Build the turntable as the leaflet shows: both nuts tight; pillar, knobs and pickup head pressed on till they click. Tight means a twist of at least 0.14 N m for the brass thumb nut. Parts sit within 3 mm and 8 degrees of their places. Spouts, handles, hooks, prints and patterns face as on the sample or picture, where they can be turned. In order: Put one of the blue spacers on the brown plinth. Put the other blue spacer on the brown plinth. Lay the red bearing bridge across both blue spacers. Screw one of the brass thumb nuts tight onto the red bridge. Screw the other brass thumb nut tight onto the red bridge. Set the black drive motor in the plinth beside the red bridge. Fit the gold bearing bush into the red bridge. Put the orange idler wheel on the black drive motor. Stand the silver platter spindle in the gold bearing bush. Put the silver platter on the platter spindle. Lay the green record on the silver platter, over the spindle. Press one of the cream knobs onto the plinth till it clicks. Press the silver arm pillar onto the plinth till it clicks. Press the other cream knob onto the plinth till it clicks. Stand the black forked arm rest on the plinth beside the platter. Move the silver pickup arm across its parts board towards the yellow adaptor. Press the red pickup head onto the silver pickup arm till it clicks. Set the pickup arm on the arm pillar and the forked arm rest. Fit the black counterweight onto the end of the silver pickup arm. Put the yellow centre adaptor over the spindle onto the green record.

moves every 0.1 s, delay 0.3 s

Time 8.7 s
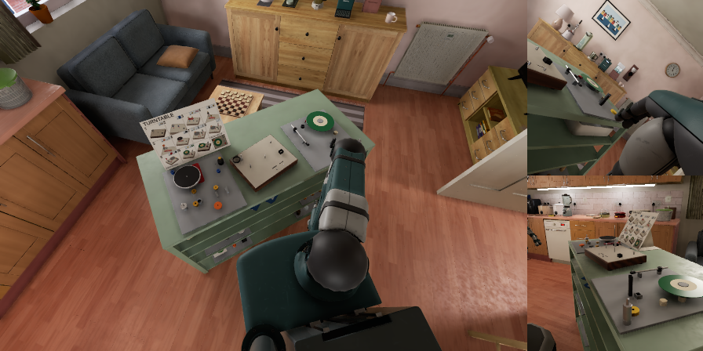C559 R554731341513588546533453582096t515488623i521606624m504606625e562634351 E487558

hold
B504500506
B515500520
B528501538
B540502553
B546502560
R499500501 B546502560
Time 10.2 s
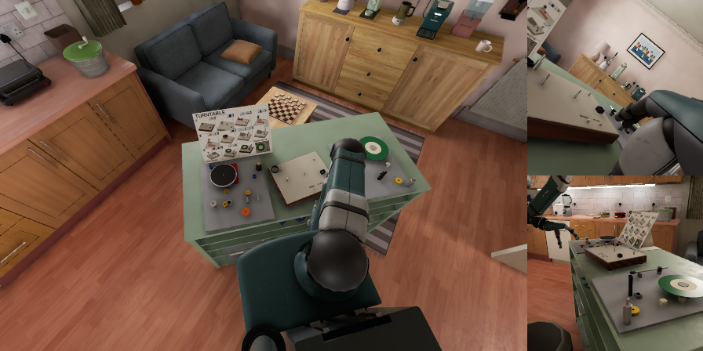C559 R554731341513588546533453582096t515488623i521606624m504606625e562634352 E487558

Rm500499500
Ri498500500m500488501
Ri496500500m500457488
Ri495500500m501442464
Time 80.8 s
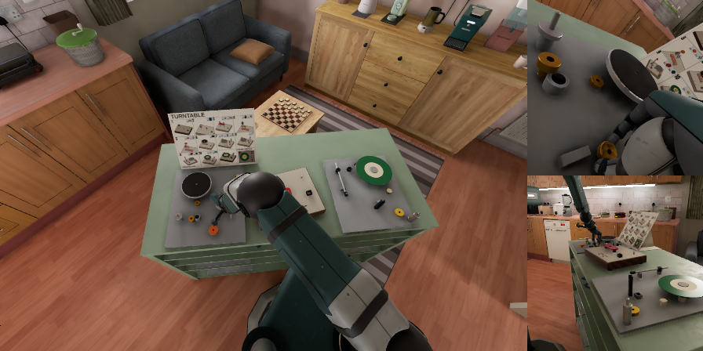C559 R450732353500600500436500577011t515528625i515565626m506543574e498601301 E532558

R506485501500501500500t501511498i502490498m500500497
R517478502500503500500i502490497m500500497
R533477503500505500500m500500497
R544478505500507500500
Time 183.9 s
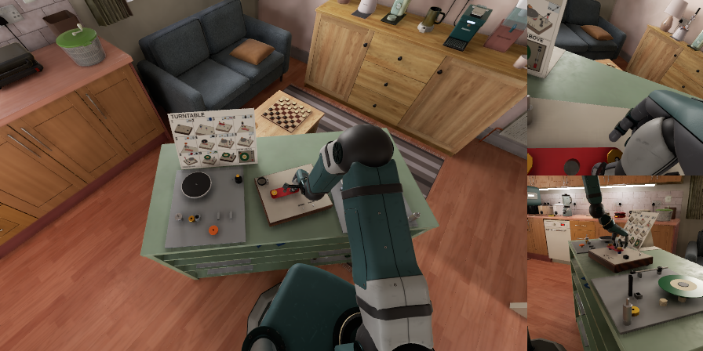C559 R532716373474596507525500597019t515523625i516571626m506544574e544582314 E532558

R498499501499486490500
R498500500500485490500
R498500500500485490500
R498500500501485490500
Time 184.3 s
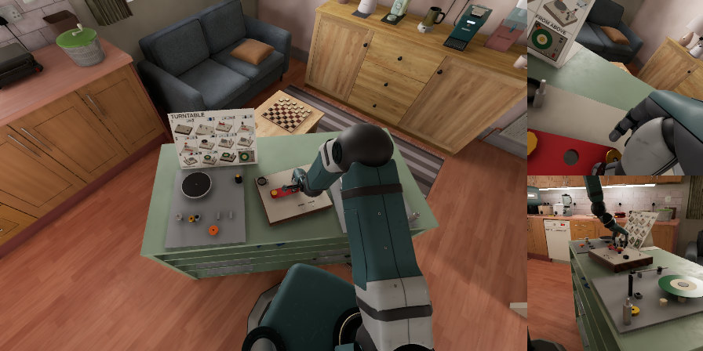C559 R532716372487599501506500600020t515523625i516571626m506544574e543581314 E532558

R498499500502485490500
R498500499502486490500
R498500499502487491500
R498500499502488492500
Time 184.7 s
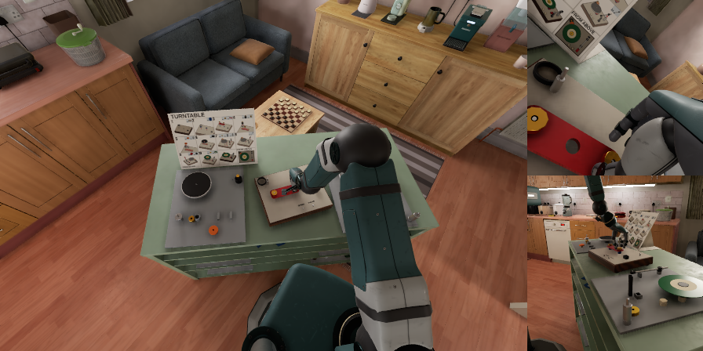C559 R532716372503600501484500599020t515523625i516571626m506544574e542581314 E532558

R499500499502490493500
R499500500502493495500
R500500500501496497500t497501500
R500500500501498499500
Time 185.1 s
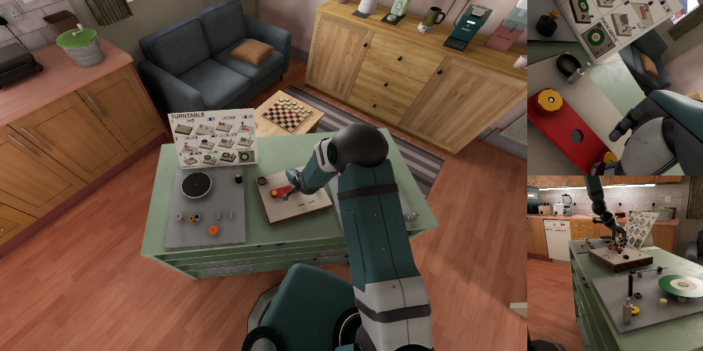C559 R532716372516599506465500594020t517522625i516571626m506544574e541581313 E532558

hold
R500500501500500500500t496501499
hold
Rt495501499
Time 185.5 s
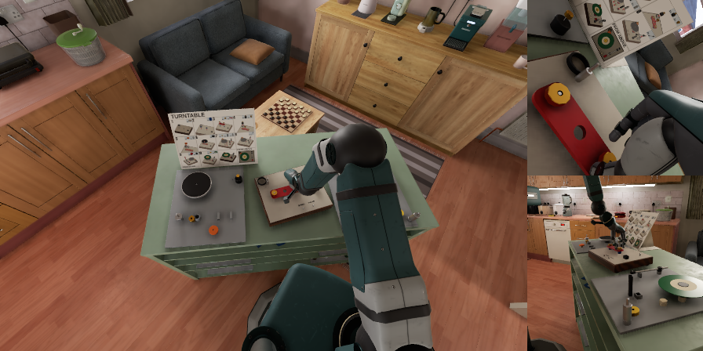C559 R531716372519598508460500592020t517522625i516571626m506544574e541581313 E532558

R501500500
R504499499
R507499497500501500500t495502500
R508500497500502500500
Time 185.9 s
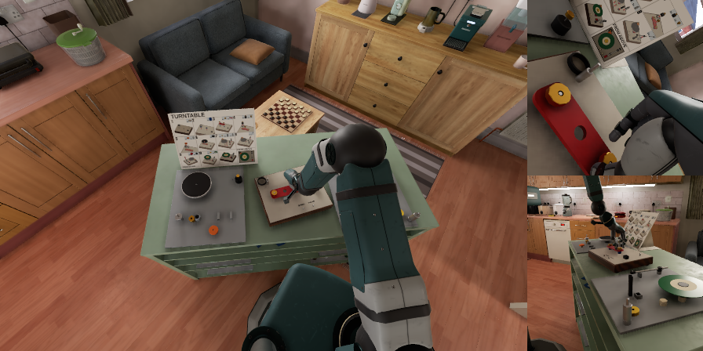C559 R531716372519598508460500592020t516522624i516571626m506544574e541581313 E532558

R506500498
R503500498t502499500
Rt503499500
hold
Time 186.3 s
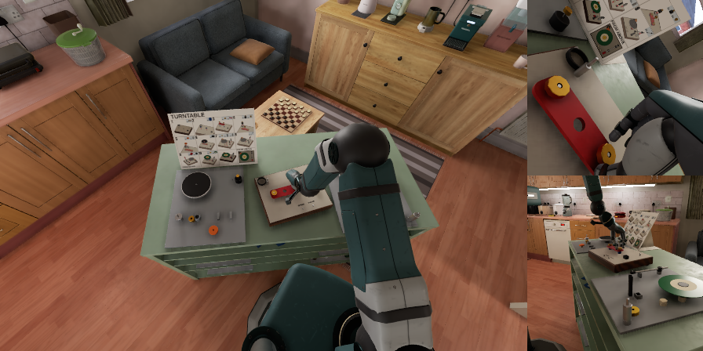C559 R534716371519598508461500592018t512524624i516571626m506544574e542580313 E532558

hold
Rt501505500i500494500
hold
Ri500494499
Rt500504500i500494499
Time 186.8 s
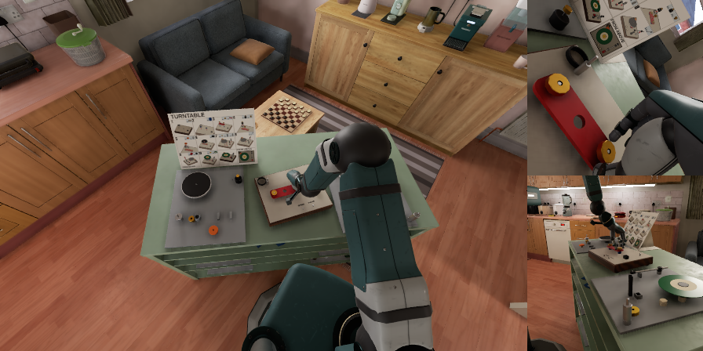C559 R534716371520598508461500592019t514523624i516571626m506544574e542580313 E532558

Ri500495500
Rt500499500i499500500
Rt501509497i501491497m500500498
Rt502520493i503480492m500500497
R500500500500501501500t503527490i505474489
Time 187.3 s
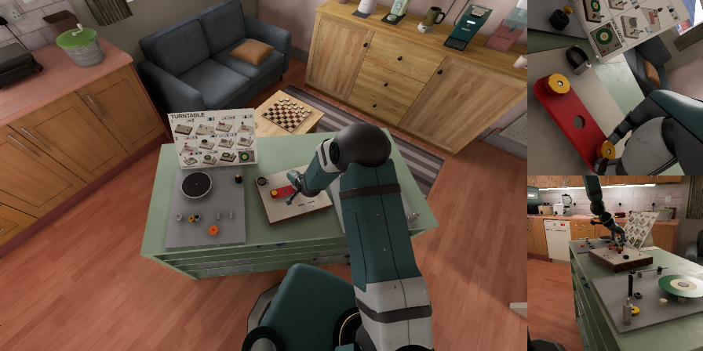C559 R534716371520598508461500592010t515528624i515564625m506544574e542580313 E532558

R500500500499505503500m500500497
R501500500498509506500t503526490i505474489m500500497
R501500500498511507500m500500497
R502499501498511508500m500500497
R502499501498511508500
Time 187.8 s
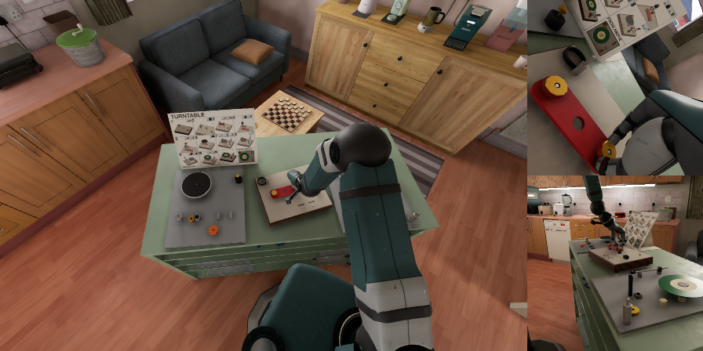C559 R534716371515599505468500595008t514530624i515563625m506544570e542580313 E532558

R502500500498512508500t506526490m500500497
R503500500499512508500
R503500500499512508500t509526490m500500497
R503500500499512508500
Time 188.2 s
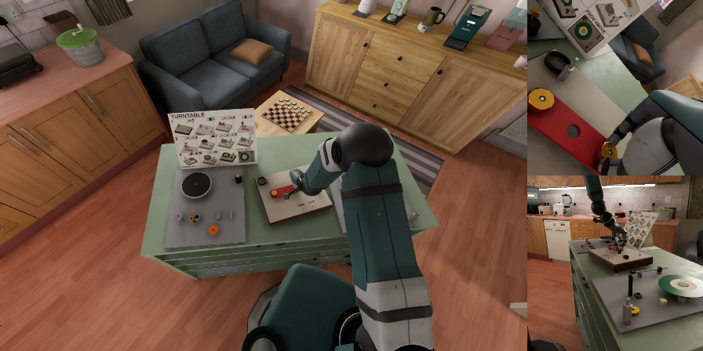C559 R534716371504600501484500599008t511530623i515562625m506544567e543580313 E532558

R504500500500512508500m500501498
R504500499500511508500
R504500499501511508500t512527490i504475490m500501498
R504500499501512508500
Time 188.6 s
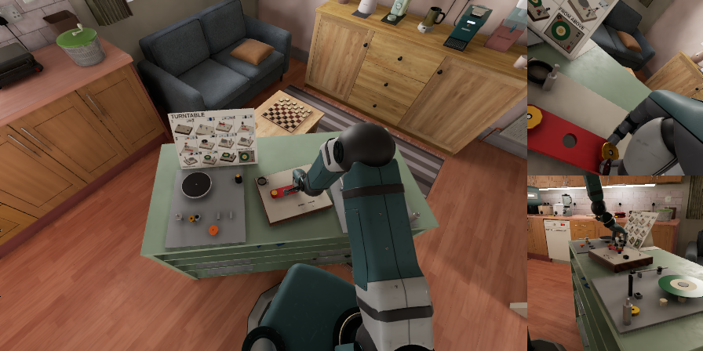C559 R534716371492600500502500600008t509530623i515562625m506544564e544580314 E532558

R503500499501511508500
Rt512525491i494475488
R498499501501502501500t513525490i492475487
hold
